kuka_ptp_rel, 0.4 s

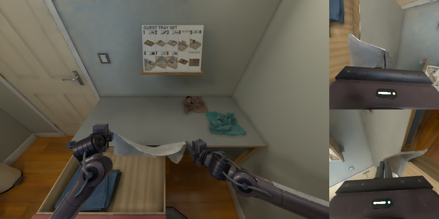R joints 8 68 -56 132 11 -34 -29, 446 -125 968, 77 38 -52, -53 -8 -84, 3. L joints -11 28 -18 139 58 -74 -114, 465 290 1048, 74 22 -64, 65 0 76, 3. Torso joints 799. Base. Head 0 43. Camera 137 1 1515, 73 0 -68, 0 -100 0

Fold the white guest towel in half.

R: PTP_REL {A1 4.84, A2 7.16, A3 6.44, A4 2.99, A5 -14.95, A6 1.49, A7 19.00}
R: GRIP(0.0)
L: PTP_REL {A1 -1.36, A2 -2.81, A3 1.21, A4 -0.27, A5 -1.75, A6 1.63, A7 -0.99}
L: GRIP(0.0)
